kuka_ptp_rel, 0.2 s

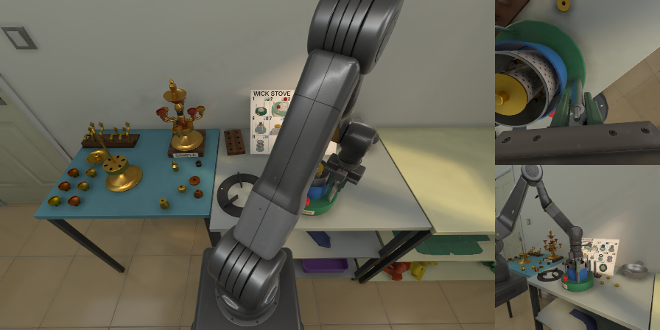R joints 36 43 98 0 39 0, 388 -315 929, 1 0 -100, -59 -81 0, 22. Torso joints 535. Base. Head 0 48. Camera -90 -2 1575, 67 0 -74, 0 -100 0

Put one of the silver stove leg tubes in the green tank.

GRIP(27.7)
